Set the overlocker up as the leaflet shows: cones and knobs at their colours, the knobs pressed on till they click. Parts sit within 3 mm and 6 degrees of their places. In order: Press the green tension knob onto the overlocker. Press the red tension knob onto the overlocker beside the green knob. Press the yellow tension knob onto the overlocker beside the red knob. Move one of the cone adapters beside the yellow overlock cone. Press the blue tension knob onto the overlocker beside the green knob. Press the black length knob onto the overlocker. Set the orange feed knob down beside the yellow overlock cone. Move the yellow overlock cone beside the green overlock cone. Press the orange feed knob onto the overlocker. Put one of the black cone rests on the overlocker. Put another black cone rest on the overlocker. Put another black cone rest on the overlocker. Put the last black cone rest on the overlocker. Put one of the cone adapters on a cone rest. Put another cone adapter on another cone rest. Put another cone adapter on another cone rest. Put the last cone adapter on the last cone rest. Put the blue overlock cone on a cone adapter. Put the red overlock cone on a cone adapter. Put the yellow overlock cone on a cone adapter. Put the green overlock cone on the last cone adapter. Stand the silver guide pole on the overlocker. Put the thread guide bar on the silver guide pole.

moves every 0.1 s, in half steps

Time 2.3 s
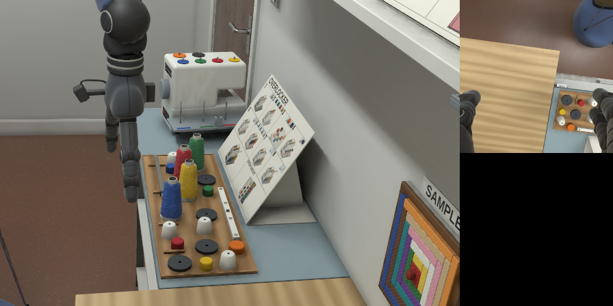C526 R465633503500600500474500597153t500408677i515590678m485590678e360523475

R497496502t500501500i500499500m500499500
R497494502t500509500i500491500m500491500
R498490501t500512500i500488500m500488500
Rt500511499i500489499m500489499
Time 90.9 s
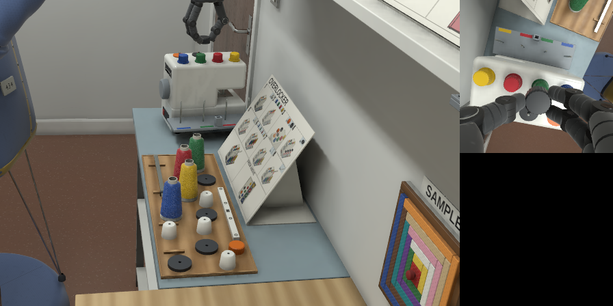C526 R493641748500600500412500453028t500474676i515525678m485525678e422544658

R472526583
R477552559
R489556529
R495540509
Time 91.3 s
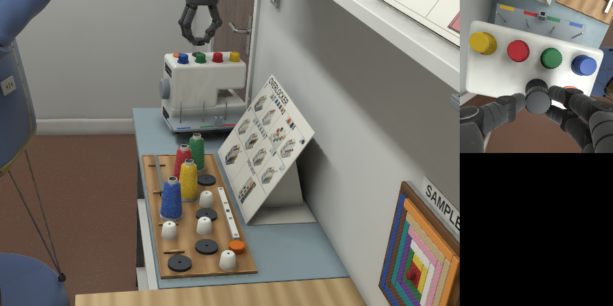C526 R490650762500600499412500453028t500474676i515525678m485525678e425549668

R496518501
hold
hold
hold
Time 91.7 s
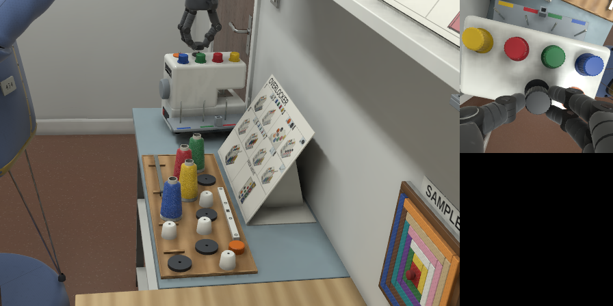C526 R489652762500600500412500453028t500474676i515525678m485525678e427550667

hold
R499498498
hold
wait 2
R497500500t500519493i500484495m500484495
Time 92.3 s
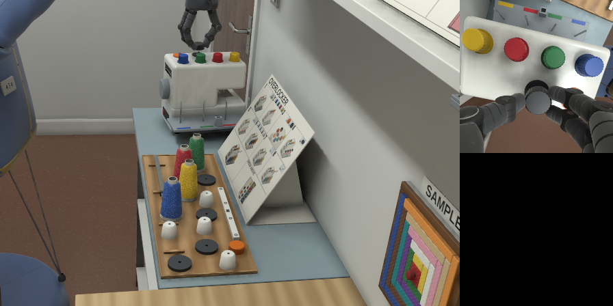C526 R489652761500600500412500453028t500474676i515525678m485525678e427550666

R500502500t500528488i500477491m500477491
R500504500t500529487
R500506500t500529487i500476491m500477491
R497506500
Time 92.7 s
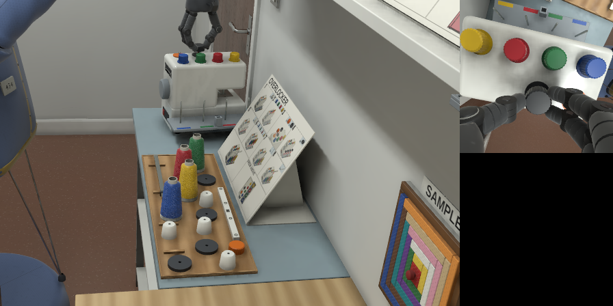C526 R490653761500600500412500453027t500475676i515525677m485524678e428551666

R497506500m500477491
R497508500
R498508501
R498508501
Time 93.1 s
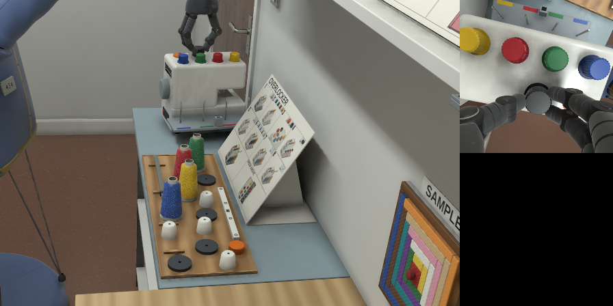C526 R490656761500600500412500453027t500475676i515525678m485524678e429551666

R496508501
R496508501
R497506500
R497508500
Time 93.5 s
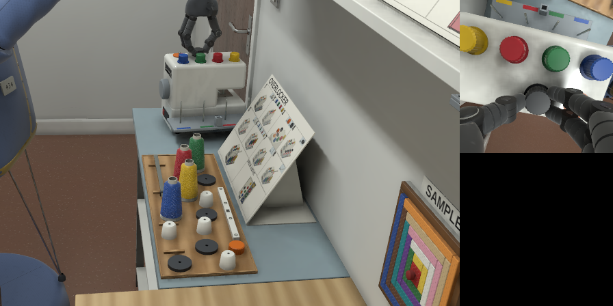C526 R490657761500600500412500453027t500475676i515524677m485523677e430552666

R498512501
R498514501
hold
hold
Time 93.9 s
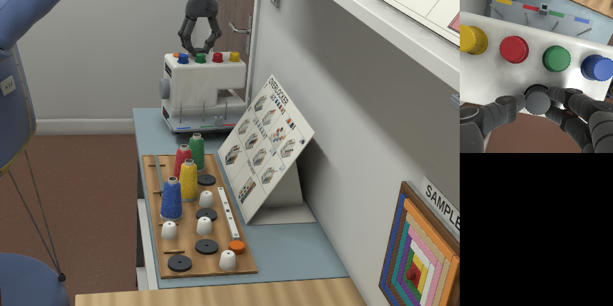C526 R490658761500600500412500453027t500475676i515524677m485523677e430553666

hold
R497508500t500515495i500488497m500488497
R497504500t500501500i500499500m500499500
R497500500t500499500i500501500m500501500
R497496500t500498500i500503500m500502500
R497482500t500497500i500503500m500503500
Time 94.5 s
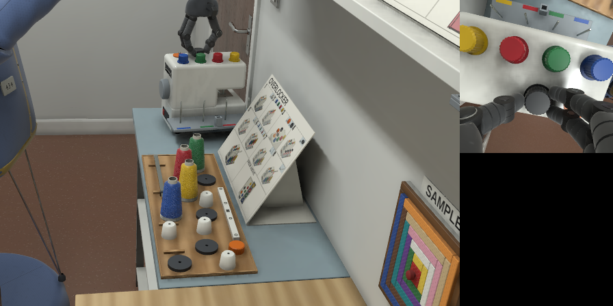C526 R490657761500600500412500453032t500472676i515527678m485526678e430552666

R499462498t500496500i500505500m500505500
R501436489t500496500m500506500
R508426471m500504500
R519444440
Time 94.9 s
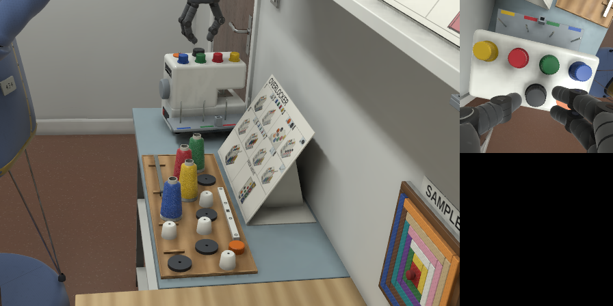C526 R491644757500600500412500453041t500468676i515531678m485531678e425547665

R526472413500504500500e495480442
R531500400500510500500e507490425
R526516398500514500500
R519526398500514500500
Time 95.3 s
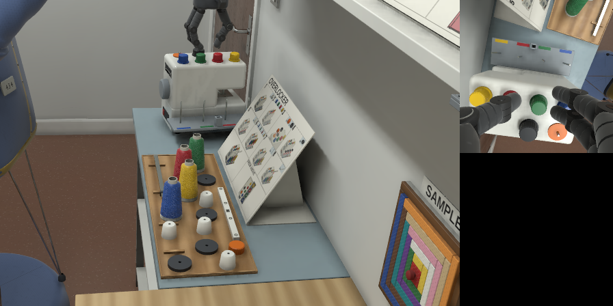C526 R497646735500600501408500460042t500467676i515531678m485532678e426544649

R518528400499516498500
R516532401497518500500
R516534401498518501500
R515536402498518501500e513516423
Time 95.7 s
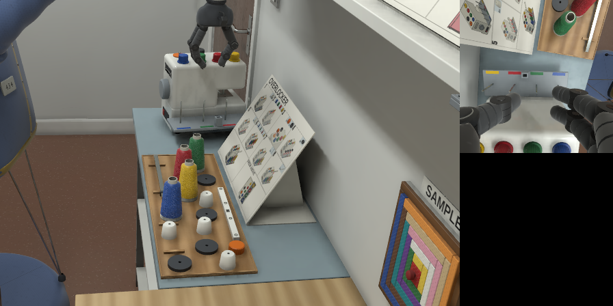C526 R501653713500600501404500472042t500467676i515531678m485532678e429547629

R515536402499518498500e510516426
R513536403499520498500e510520426
R515536402498520501500e510522426
R516536404498520501500e508524430
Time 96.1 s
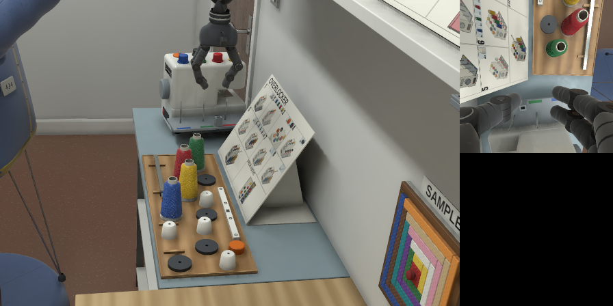C526 R504662691500600500401500486042t500467676i515531678m485532678e431550611

R515536402498520501500e506524429
R515534402499520498500e503524429
R515534402499520498500e501526430
R515536402499520498500e501528433
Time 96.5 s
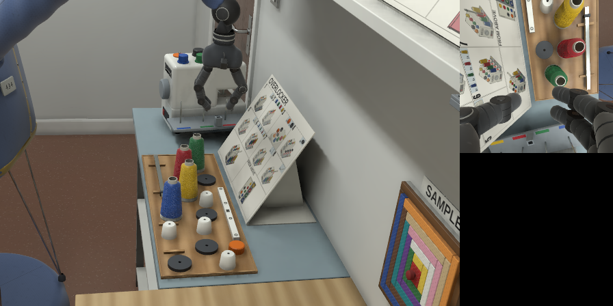C526 R508670670500600501400500502042t500467676i515531678m485532678e430555595

R515536402498522501500e499530437
R516534404498522501500e507544428
R516534401499520498500e511556420
R516536401499520498500
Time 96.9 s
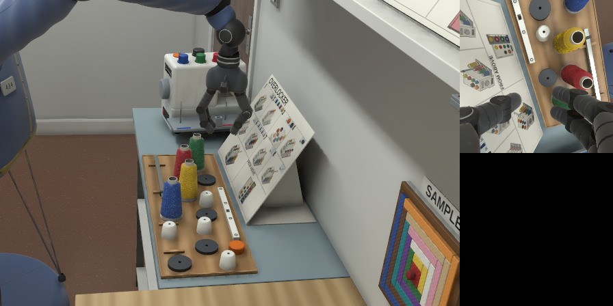C526 R512678648500600501401500517042t500467676i515531678m485532678e431564579

R515536402497520500500
R513536403497520500500
R514536405499520498500
R515534402499520498500e489532450
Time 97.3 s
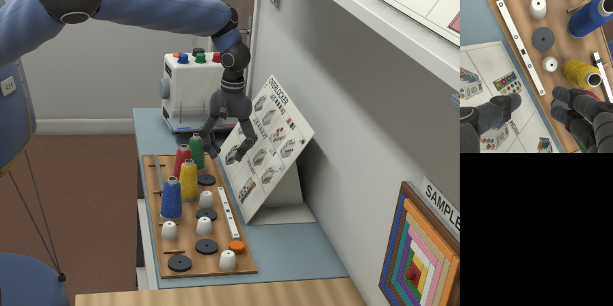C526 R515687626500600501405500532042t500467676i515531678m485532678e429572565

R515534402498520501500e490530455
R515534402500520500500e491532456
R517536402499520498500e493540452
R515536402499518498500e495560442
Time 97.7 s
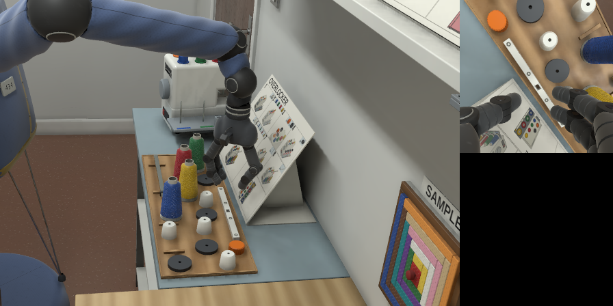C526 R519695604500600501411500546042t500467676i515531678m485532678e426578555

R515536402499518498500e497562444
R513536400497518500500
R515534402497518500500
R515534406499516498500
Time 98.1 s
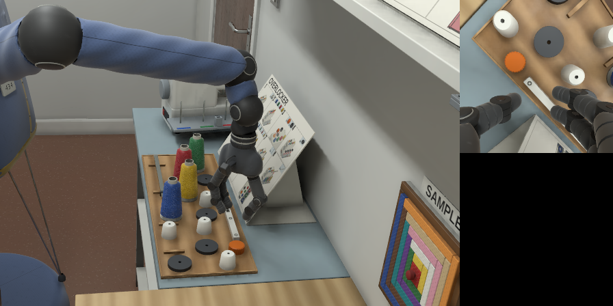C526 R522704583500600501418499557042t500467676i515531678m485532678e424589544

R514532410499514498500e496530475
R510524429497510500500
R506516452497508500500
R503506478
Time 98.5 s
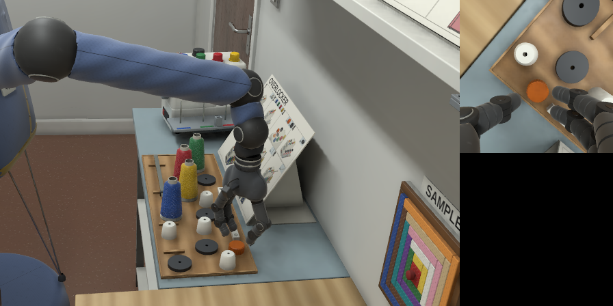C526 R524709569500600500422499563042t500467676i515531678m485532678e423593540

hold
hold
R497496502
hold
hold
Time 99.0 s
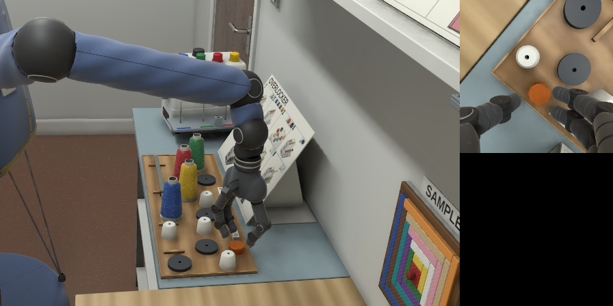C526 R524709568500600500422500563042t500467676i515531678m485532678e422594540

hold
R498494504
hold
hold
hold
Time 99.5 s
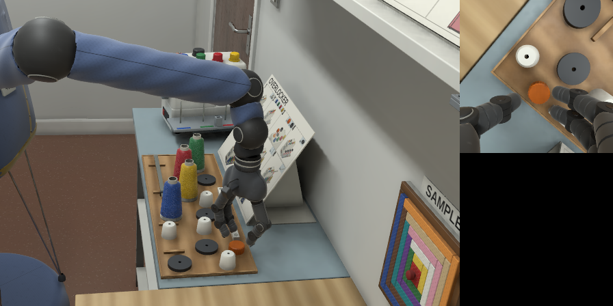C526 R524709568500600500422500563042t500467676i515531678m485532678e422593540

R497506502500494500500
R495514504500490500500e505526491
R495522504e505540483
R497524502502496499500e507536487
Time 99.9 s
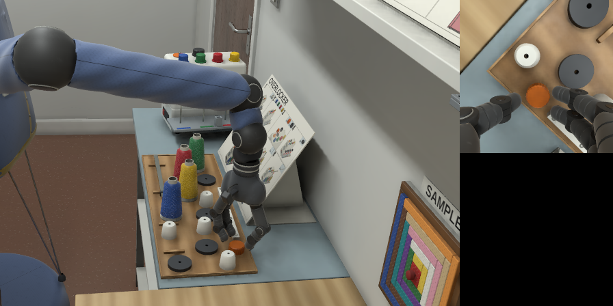C526 R524712569500600500420500559042t500467676i515531678m485532678e423597538

R497522502e508524494
R498512501e510516500
R497504502
hold
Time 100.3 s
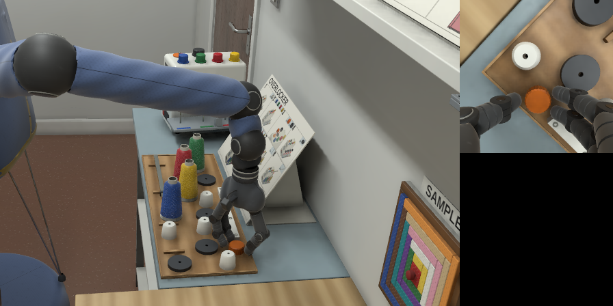C526 R524716569500600500419500558042t500467676i515531678m485532678e423600537

R498498501
hold
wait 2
Rt500504500i500496500m500496500
hold
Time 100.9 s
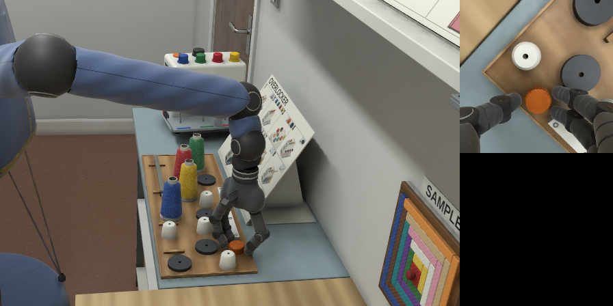C526 R524716569500600501419500558040t500468676i515531678m485531678e423600537

Rt500504500i500496500m500496500
Rt500504500i500496500m500496500
Rt500504500i500496500m500496500
Rt500507498i500495499m500495499
Rt500518493i500487496m500487496
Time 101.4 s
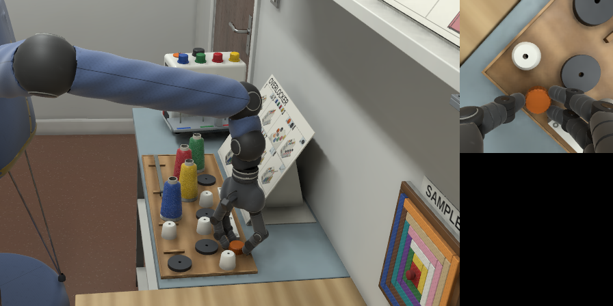C526 R524716569500600501419500558031t500473676i515526678m485526678e423600537

Rt500525489i500481493m500481493
Rt500522491i500482494m500483494
Rt500521492m500483494
Rt500520493
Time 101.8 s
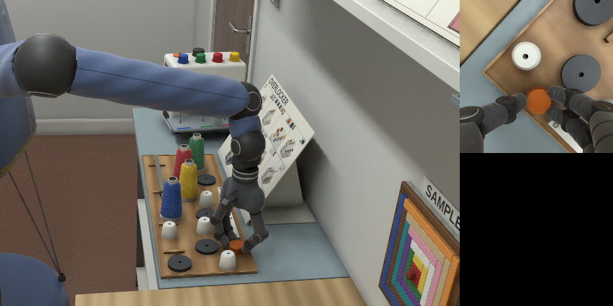C526 R524716569500600501419500558027t500476675i515525677m485525677e423600537

hold
R497488505t500519493i500483495m500484495
R496474511i500484495
R491460527t500518493i500485495m500485495
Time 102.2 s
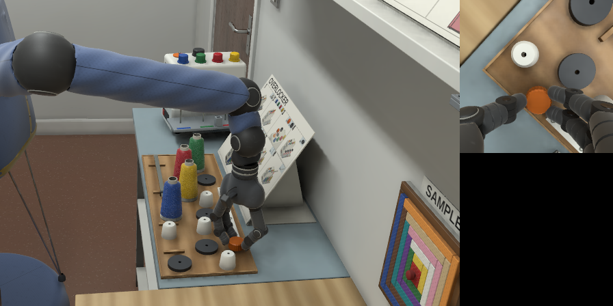C526 R524714570500600501419500559027t500475676i515525677m485525677e422599537

R486452554498502501500t500517494m500486496
R479450577i500486496
R476450590500502500500e509474524
R473452595500502500500t500516494m500487496e509474524
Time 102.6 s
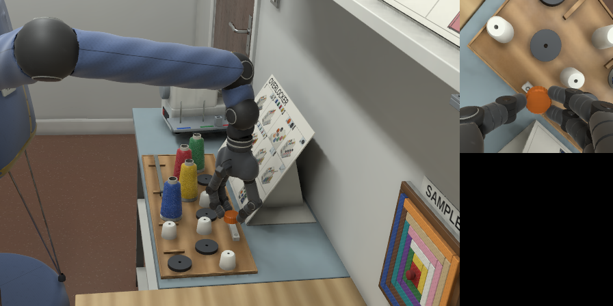C526 R519703587501600500420501560028t500475676i515525678m485525677e423593540

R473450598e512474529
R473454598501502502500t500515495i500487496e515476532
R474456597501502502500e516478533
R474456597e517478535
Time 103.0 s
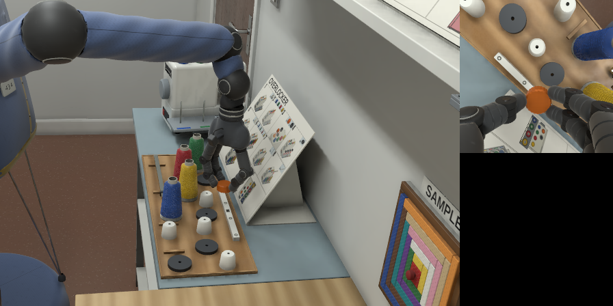C526 R515695605501600500421501561028t500475676i515525678m485525677e425587547

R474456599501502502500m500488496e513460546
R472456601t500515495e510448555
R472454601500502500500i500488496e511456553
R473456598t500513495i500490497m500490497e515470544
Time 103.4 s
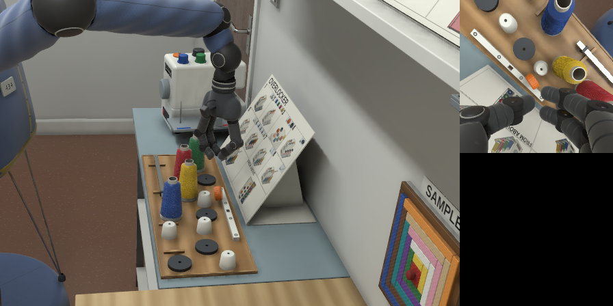C526 R509686626501600499421501562006t500487672i515515675m485516674e427577558

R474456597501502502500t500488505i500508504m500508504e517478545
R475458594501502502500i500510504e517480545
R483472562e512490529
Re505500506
